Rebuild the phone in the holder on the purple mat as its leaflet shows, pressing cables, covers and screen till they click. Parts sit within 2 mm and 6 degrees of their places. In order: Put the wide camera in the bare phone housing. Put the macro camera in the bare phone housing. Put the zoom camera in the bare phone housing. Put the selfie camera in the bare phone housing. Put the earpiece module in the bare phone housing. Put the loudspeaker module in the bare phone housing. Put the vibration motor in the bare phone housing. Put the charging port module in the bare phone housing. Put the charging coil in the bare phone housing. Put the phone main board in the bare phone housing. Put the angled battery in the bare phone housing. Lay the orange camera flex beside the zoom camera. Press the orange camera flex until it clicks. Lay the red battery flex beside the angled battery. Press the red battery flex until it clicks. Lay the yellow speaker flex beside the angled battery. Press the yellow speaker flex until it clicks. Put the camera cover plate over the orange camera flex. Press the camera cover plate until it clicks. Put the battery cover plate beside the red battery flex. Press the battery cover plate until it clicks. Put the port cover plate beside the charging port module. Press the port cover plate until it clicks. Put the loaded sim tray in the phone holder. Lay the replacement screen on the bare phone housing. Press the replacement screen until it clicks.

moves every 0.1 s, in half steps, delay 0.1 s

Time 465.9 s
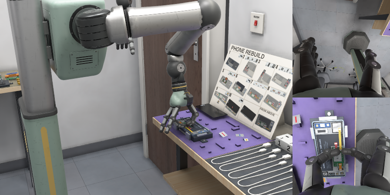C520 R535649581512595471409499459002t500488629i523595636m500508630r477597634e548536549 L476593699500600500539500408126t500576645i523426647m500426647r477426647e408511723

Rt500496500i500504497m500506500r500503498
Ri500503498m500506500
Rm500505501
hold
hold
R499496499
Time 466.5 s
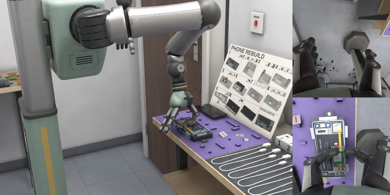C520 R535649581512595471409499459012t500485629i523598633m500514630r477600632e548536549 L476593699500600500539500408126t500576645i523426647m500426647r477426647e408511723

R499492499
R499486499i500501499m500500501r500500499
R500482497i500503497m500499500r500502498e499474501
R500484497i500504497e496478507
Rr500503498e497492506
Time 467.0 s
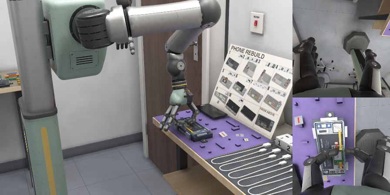C520 R536647581512595471409499459013t500484629i523598633m500515631r477599632e548533549 L476593699500600500539500408126t500576645i523426647m500426647r477426647e408511723

hold
Ri500502498
hold
R498496496504484501500t500503500i500501499m500496500
R500490492509456505500t500505500m500495500
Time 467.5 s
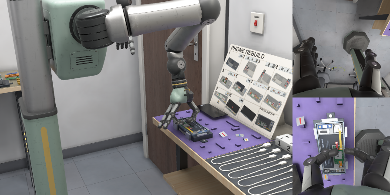C520 R536646581512595471409499458013t500484629i523602630m500514631r477602629e548532549 L476593699500600500539500408126t500576645i523426647m500426647r477426647e408511723

R502488489512436508500m500495500
R504492484512428511500t500504500m500495500
R504496484510424512500t500504500m500495500
R504498487509426511500t500504500m500495500e502508419
R504500487506426514500t500504500e499520419
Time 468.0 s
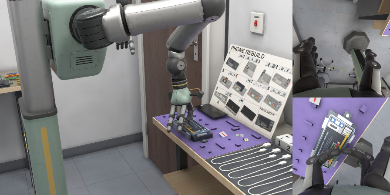C520 R537644579515598490452498412000t500490629i523602629m500507631r477602629e549528535 L476593699500600500539500408126t500576645i523426647m500426647r477426647e408511723

R504502487505426515500t500502498m500495497e496528417
R505504489503424517500t500504496i500494505m500491494r500495504
R505510489501424517500t500502498m500495497r500493506
R504514490499432513500i500494505r500494505e496522472
R501516493499448510500i500494505r500495504e498530484
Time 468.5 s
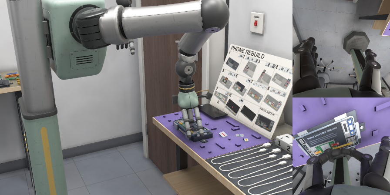C520 R538646576503600499520499402000t500491629i523598633m500505631r477598634e548533517 L476593698500600500539500408126t500576645i523426647m500426647r477426647e408511723

R503516494499468507500t500501499i500494504m500497498r500498501
R500512497i500497502
R499510499r500499501
R499508499i500499501r500497502
R499508499r500497502
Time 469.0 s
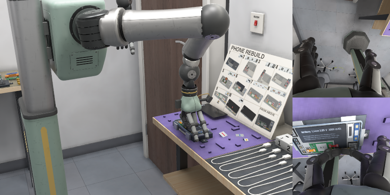C520 R538650575499600499539500408000t500491628i523592637m500505630r477595636e548537515 L476593699500600500539500408126t500576645i523426647m500426647r477426647e408512723

R499510499t500509494i500499500m500486490r500500499
R499514499t500516488i500499500m500475479r500498501
R498516496t500520485i500497502m500470472r500494504
R498516496i500493504m500471475r500493504
R498514496500500500500t500519487r500493504
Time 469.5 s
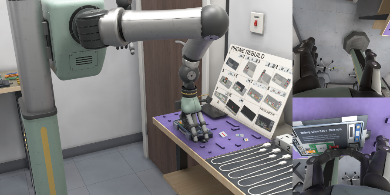C520 R538651576499600499539500408000t500493626i523589639m500504627r477589640e548538515 L475593699500600500539500408126t500576645i523426647m500426647r477426647e408512723

R498506496i500493504r500493504
R500492494i500494503r500493503
R498480496i500495503
R499472499i500496502m500470474r500497501
R497476497t500519485m500470473
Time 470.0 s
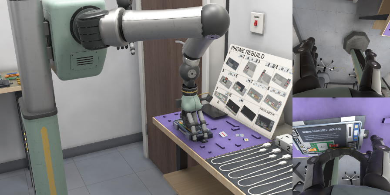C520 R538648575499600499539500408000t500493627i523580645m500504629r477578644e547537514 L476593699500600500539500408126t500576645i523426647m500426647r477426647e408512723

hold
hold
hold
R499496518500522500500t500517487i500502499m500474476r500502499
R498492540500544500500t500505495i500511494m500489490r500512494
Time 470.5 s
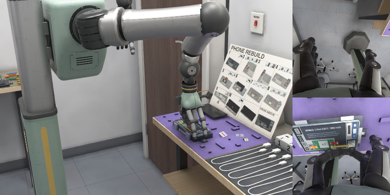C520 R538646576499600499537500407000t500493627i523578645m500503629r477578645e547535514 L476593699500600500539500408126t500576645i523426647m500426647r477426647e408512723

R500494555500558500500t500490501i500518489m500509499r500515491
R500496561500566500500t500484502i500518488m500518502r500519487e509506561
R501498564500570500500t500486502i500513491r500515490
R501500564500572500500t500491501i500509493m500510502
R501504564500570500500t500497500
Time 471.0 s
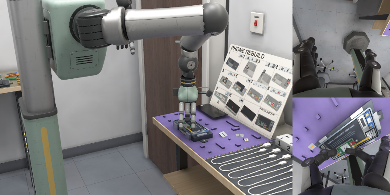C520 R539645592499600499479499402021t500480629i523600632m500519630r477600631e549537527 L476593699500600500539500408126t500576645i523426647m500426647r477426647e408511723

R501504564500570500500r500501499
R499508562500570500500
R500510561500568497500
R502512554500562497500m500499500
R501514545500552500500t500501500
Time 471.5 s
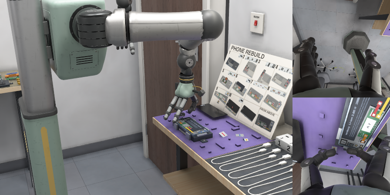C520 R539647609499600499424499435025t500478628i523601630m500520631r477602629e549544543 L476593699500600500539500408126t500576645i523426647m500426647r477426647e408511723

R501518531500536500500
R499520518501522499500
R499512507501512499500
hold
hold
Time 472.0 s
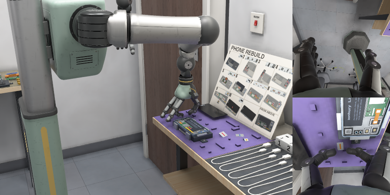C520 R539652616499600499410499457023t500479628i523601630m500519630r477602629e548550550 L476593699500600500539500408126t500576645i523426647m500426647r477426647e408511723

hold
R499512499
R499524499
R499524499e497510506
R499518499e499504501
hold
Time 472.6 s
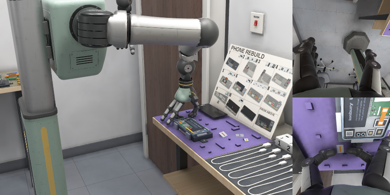C520 R539656616499600499410499457023t500479628i523601630m500519630r477602629e547552551 L476593699500600500539500408126t500576645i523426647m500426647r477426647e408511723

hold
Rt500500501
Ri500502498
Rt500501501m500499501
Rt500504500i500501499m500495500
hold
R500502497t500504500m500495500
Rt500503500m500496500
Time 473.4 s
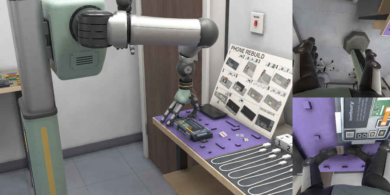C520 R539657616499600500410499457017t500481629i523602630m500516630r477602629e547552551 L476593699500600500539500408126t500576645i523426647m500426647r477426647e408512723

Rt500503500
Rt500503500
Rt500499500
Rt500500499i500499501m500497499r500496503
R497496497i500497502r500495504
R499490499t500501500i500497503r500495504
R500484497
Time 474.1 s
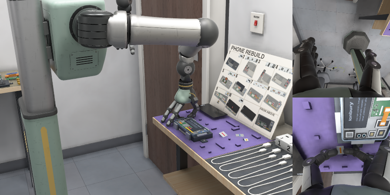C520 R539656616499600499410499457012t500483628i523599632m500512630r477599632e547552551 L476593699500600500539500408126t500576645i523426647m500426647r477426647e408512723

R500482497i500496503r500497503
R499482499t500502499i500497502r500497503
R499482499i500498502r500496503
R500488497i500497502r500498501
hold
